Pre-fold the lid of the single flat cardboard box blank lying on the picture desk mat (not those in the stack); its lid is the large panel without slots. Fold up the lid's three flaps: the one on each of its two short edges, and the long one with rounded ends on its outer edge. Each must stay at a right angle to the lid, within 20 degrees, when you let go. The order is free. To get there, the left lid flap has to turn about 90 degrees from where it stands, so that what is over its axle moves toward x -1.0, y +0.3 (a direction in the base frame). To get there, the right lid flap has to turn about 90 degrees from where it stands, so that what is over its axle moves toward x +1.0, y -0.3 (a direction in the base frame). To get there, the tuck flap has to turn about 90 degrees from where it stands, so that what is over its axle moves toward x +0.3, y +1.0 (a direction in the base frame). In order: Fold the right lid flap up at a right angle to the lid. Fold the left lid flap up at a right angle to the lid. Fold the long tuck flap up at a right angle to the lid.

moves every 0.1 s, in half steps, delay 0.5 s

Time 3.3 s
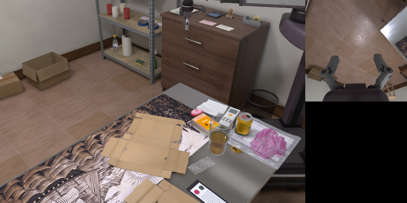C535 R545640632499600500501500400070e570592628

hold
R493500469500492500500
R485500417500482500500
R480500384500474500500
R481500379500472500500
R481500379500472502500
R479500380500474502500
R479500378500474500500
R479500378500472500500
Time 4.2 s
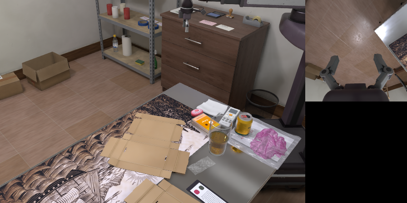C535 R543640617499600500513500401070e568592615

R479500380500472500500
R479500380500472500497
R479500380500472500500
R479500380500472500500
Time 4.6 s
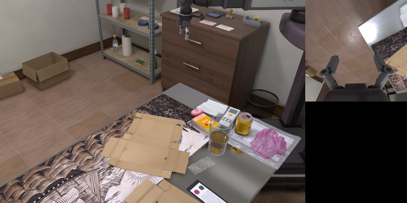C535 R539640594499600501530501405070e565592598

R479500380498474500500
R479500380498474500500
R479500380500472500500
R479500380500472500500
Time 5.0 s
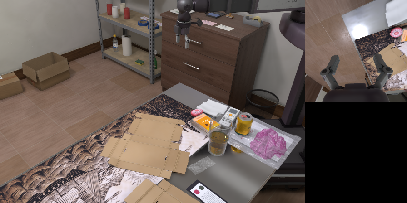C535 R535640567498600502550502413067e560592576

R479500380500472500500
R479500382500472500497
R479500382500474500500
R479500380498474500500
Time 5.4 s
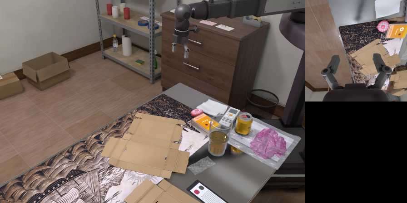C535 R530640537498600502569503427067e553592546

R477500380498472500500
R479500380500472500500
R479500380500474502500
R479500380500474502500
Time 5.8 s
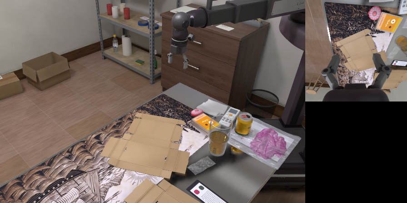C535 R525640510497600502582503443064e548592522

R486500415500480500500
R495500464
R499498496
hold
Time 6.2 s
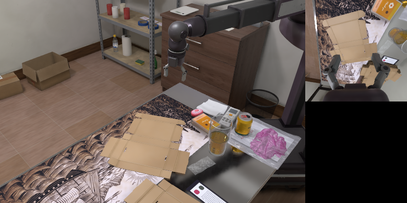C535 R521640483496600502592504462064e542592498

R500500502498500500504
R508500509487500505500
R521496522468500511500
R521492524469500510500
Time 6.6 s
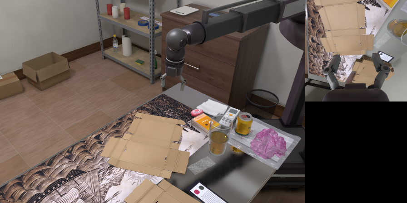C535 R519640472496600502595504470064e540592487

R511494512485502505500
R500500500
hold
hold
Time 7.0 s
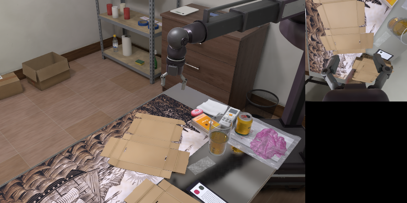C535 R520640473494600494595504470068e541592490

R500502502
R500510500e498510502
R500518500e498518502
R500526500e498528502
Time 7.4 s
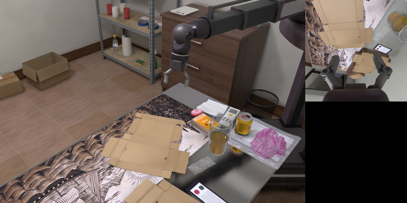C535 R522640475490598484595504469068e547592499

R500536500e498536502
R500546500e498542500
R500552500e498544500
R500556500e498544498
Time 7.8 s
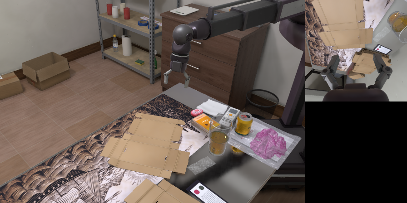C535 R522641476490598484595504469068e547592499

R500556500498500500500e498544500
R500556500e498542500
R500556500e498542500
R500556500e498544500
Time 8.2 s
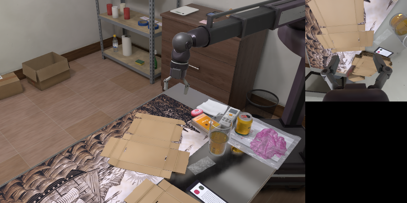C535 R522650476490598484595504469068e547602499

R500554500e498542500
R500554500e498542500
R500554500e498544500
R500558500e498544498
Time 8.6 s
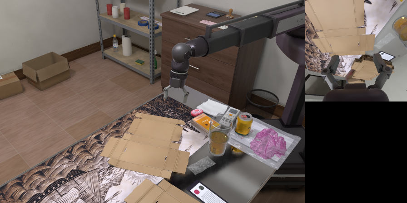C535 R522659476491598484595504469068e546610499

R500558500e498544498
R500556500e498544498
R500556500e498542500
R500558500e498544500
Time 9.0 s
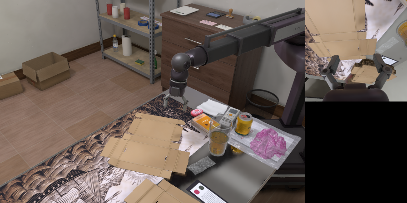C535 R522669476491598484595504469068e546620499

R498554500e498542500
R498554500e498544500
R500556500e500544500
R500556500e500542500
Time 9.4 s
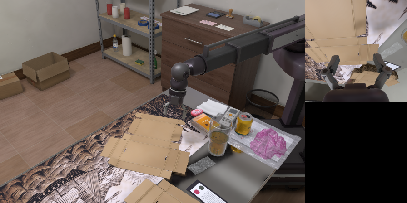C535 R522680476491598484595504469068e546632499

R500556500e500544500
R500554500e500544500
R500548500e500542502
R500540500e500542502
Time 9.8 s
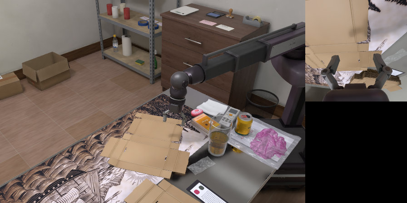C535 R522690476491598484595504469068e546642499

R500528500e500528502
R500514500e500514500
hold
hold
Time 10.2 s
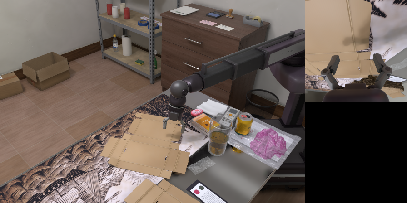C535 R522700476490598483595504469068e546652499

hold
hold
hold
R500502500
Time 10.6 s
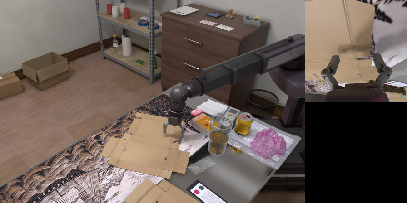C535 R522704476490598483595504469068e547657499

R500504500
R500506500
R500506502
R500508502
R500508500
R500510500
R500510500
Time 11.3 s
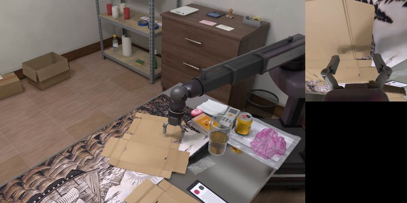C535 R522705476490598483595504469068e546657499

R500510500
R500508500
R500498500
hold
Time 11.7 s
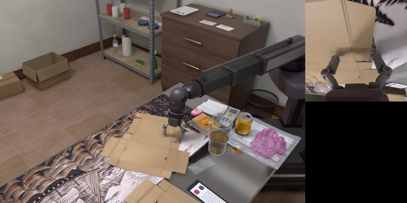C535 R522706476490598483595504469068e547659499

hold
hold
hold
R500498502493498504488
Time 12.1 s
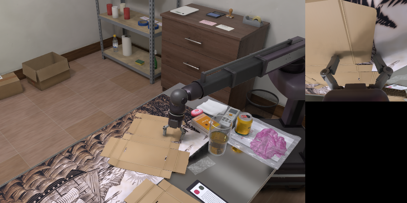C535 R523708476491598483595504469069e547661499

R501496504489498504478
hold
R497500505502500498500
R493504504
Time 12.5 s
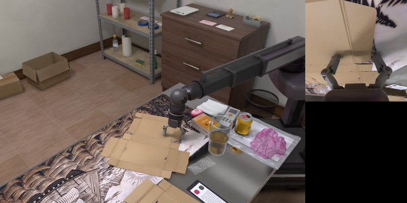C535 R522708476490598483595504469068e547660499

R489508504504500497500
R490508502500500492500
R488506502495500487500
R488504502490500482500
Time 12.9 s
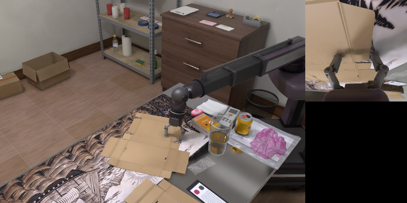C535 R523707476489597477595503469058e548660502

R491502504490500480500
R491500504492500479500
R491498504492500479500
hold
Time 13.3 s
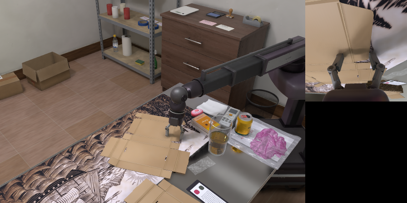C535 R523707476493597478595500469054e546660502

hold
R505500497
hold
hold
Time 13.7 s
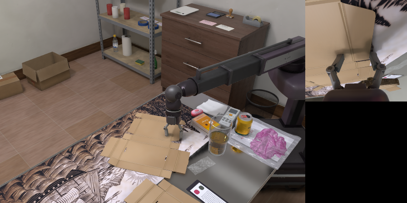C535 R523706476504596472595487470055e541660504

R500502498500500500507
hold
hold
hold
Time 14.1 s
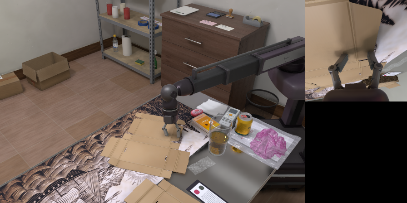C535 R521706477507595470594483470047e537660506

hold
R500500500500500500500
hold
hold
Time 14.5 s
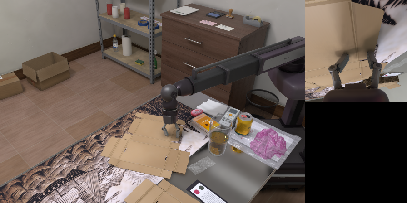C535 R520706477506595470594484470046e538660506

hold
hold
R500500500500500500500
hold
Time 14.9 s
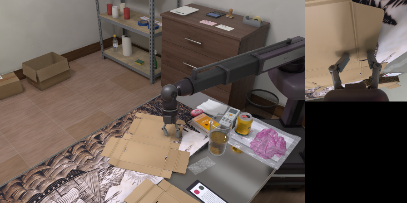C535 R520707477506595470594485470045e538660506

hold
hold
R500500500500500498512
hold
hold
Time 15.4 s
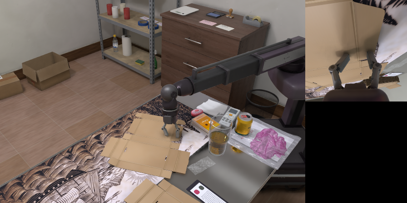C535 R520707477505595470594485470045e538660506

hold
R504500497503500504510
R511504494504500511500
R514506491510500516500
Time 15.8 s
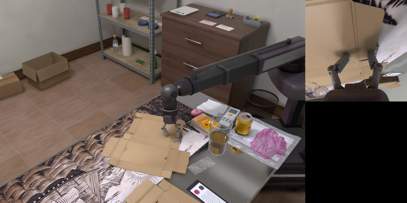C535 R520707477506595470594485470057e538660506

R509508494521500514500
R502508498530500508500
R498506500531500504500
R498504498527500503500
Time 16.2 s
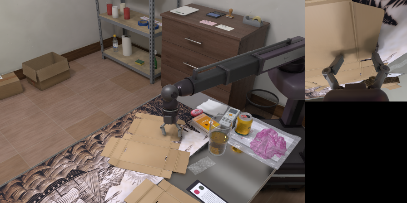C535 R521707477502596472595489470069e540660505

R500502500515500501500
hold
hold
R496500501486500503486
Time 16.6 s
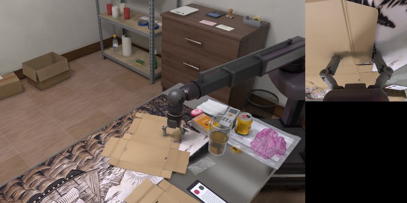C535 R522708476495599488595501469070e544660499

R494498501476500503483
R494498501488500500500
R494502501503500495500
R494504501502500491500
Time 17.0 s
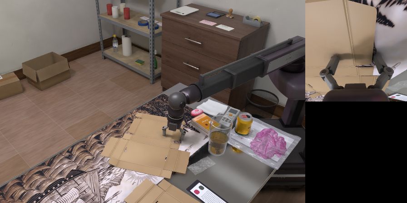C535 R522709476495600497595504470070e544660493

R492504502493500487500
R492502502483502485500
R490500502478502484490
R491500504480502482500
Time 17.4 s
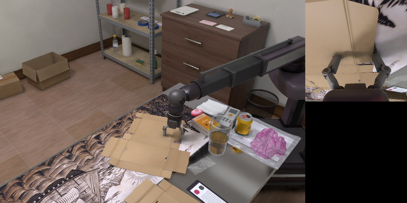C535 R522708476495599489595502470065e544660497

R491500504484502481500
R491498504490502480500
R491498504494500479500
hold
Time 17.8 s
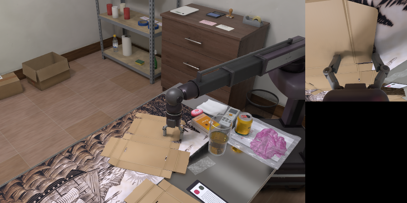C535 R522707476501598483595494470063e541660498

R492504502496500493500
R492504502
hold
R496506499500500500500
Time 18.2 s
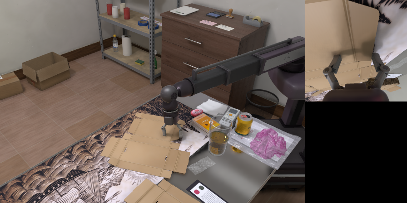C535 R522706476511596474594481470063e537660503

hold
hold
hold
R496504499499500494510
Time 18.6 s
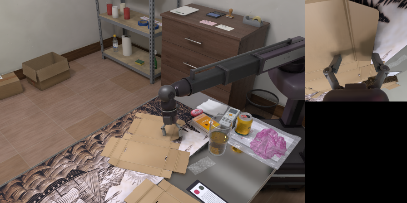C535 R522706476514595473593478470063e535660504

hold
hold
hold
hold
